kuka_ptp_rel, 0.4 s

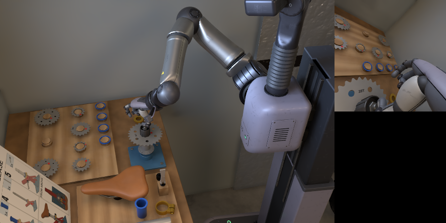R joints 131 37 56 126 -106 -89 127, 462 -118 155, 14 -4 -99, 71 -69 12, 31, tips 12 9 91, 13 67 92, 5 38 53, -8 36 47. Torso joints 699. Base. Camera 463 863 1044, -8 -75 -65, -99 11 -1

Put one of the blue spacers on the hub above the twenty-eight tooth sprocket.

PTP_REL {A1 2.27, A2 0.81, A3 2.84, A4 -1.33, A5 3.29, A6 -2.05, A7 -3.56}
GRIP(28.9)
SET_thumb({thumb_x 0.9, thumb_y 2.3, thumb_z -0.8})
SET_middle({middle_x 0.0, middle_y -1.9, middle_z 5.5})
SET_ring({ring_x 0.0, ring_y -1.0, ring_z 5.0})
